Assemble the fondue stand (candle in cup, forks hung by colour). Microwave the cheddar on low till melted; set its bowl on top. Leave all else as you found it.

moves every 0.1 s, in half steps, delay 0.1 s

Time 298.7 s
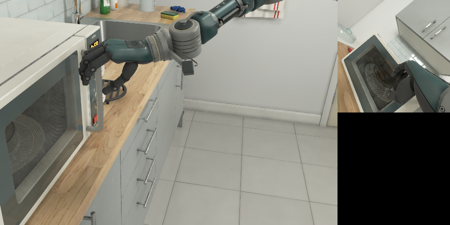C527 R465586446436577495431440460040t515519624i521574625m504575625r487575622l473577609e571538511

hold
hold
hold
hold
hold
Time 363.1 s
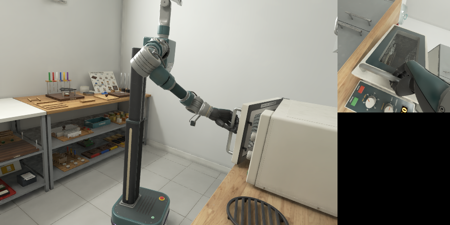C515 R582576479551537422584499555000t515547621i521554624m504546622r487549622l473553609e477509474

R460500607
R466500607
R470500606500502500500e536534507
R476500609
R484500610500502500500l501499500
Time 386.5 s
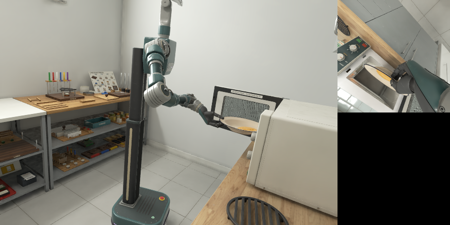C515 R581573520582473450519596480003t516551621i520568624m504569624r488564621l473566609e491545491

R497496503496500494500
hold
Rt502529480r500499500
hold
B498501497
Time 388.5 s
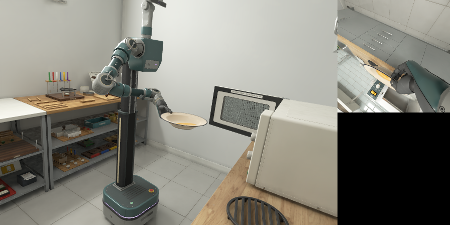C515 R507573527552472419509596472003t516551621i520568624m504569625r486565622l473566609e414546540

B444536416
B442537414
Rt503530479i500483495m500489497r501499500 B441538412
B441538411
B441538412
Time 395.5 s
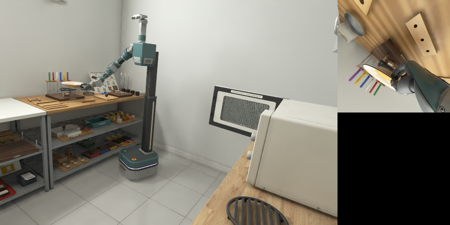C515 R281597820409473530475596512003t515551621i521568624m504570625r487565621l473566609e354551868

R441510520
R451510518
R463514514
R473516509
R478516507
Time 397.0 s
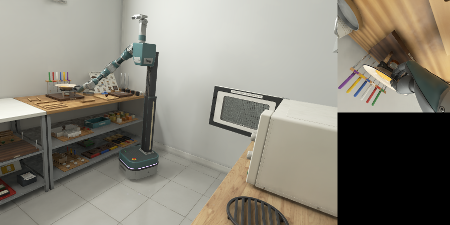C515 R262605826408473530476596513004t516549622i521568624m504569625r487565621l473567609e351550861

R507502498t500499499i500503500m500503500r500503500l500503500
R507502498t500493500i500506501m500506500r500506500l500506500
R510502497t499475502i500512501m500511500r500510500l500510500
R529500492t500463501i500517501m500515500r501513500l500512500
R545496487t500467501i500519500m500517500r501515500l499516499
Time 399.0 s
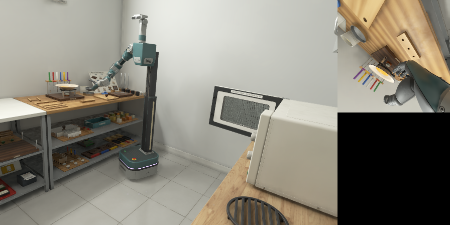C515 R303593814409472530475596513070t515505625i521590625m504590625r487590622l472591609e358555868

hold
hold
hold
hold
hold
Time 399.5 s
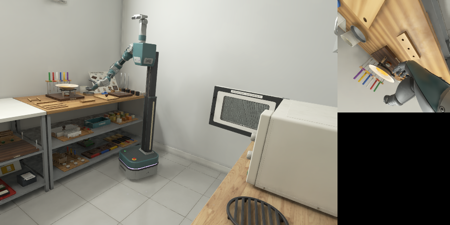C515 R303593814409472530475596513070t515505625i521590625m504590625r487590622l472591609e358555868

hold
hold
hold
hold
hold
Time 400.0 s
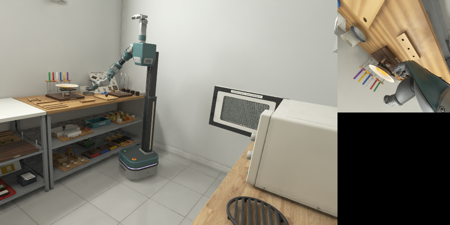C515 R303593814409472529475596513070t515505625i521590625m504590625r487590622l472591609e358555868

hold
hold
hold
hold
hold
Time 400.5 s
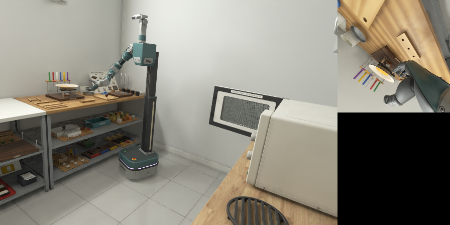C515 R303593814409472529475596513070t515505625i521590625m504590625r487590622l472591609e358555868

done
